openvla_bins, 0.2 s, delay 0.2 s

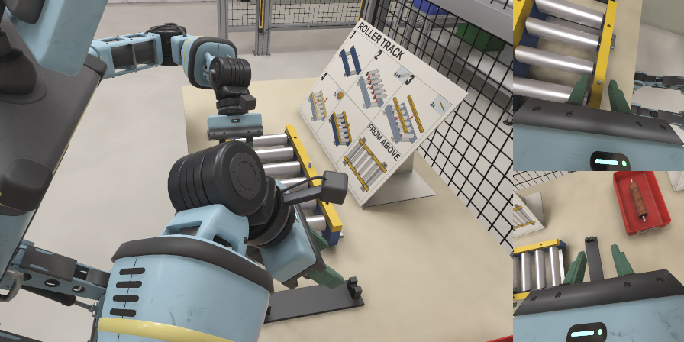R 89 117 467, 61 51 61, 21 64 -74, 46. L -38 3 759, 9 100 1, -98 9 -18, 38. Base. Camera 564, 4 -76 -65

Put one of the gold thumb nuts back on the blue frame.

128 128 128 128 128 128 106 128 125 126 128 128 128 92 128 128 128
